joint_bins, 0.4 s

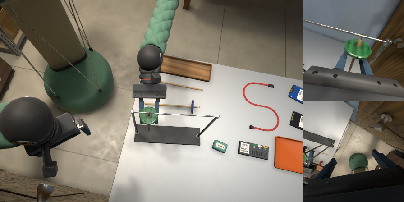R joints 67 26 -60 100 -109 112 -115, 779 -44 1151, 0 0 -100, 0 -100 0, 110. L joints 21 44 -33 116 30 -37 20, 805 197 1030, 81 -47 -35, -50 -86 0, 36. Torso joints 822. Camera 985 96 1758, -30 18 -94, 49 87 1

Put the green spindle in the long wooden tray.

128 128 128 128 128 128 128 255 127 128 129 128 128 130 128 10 128
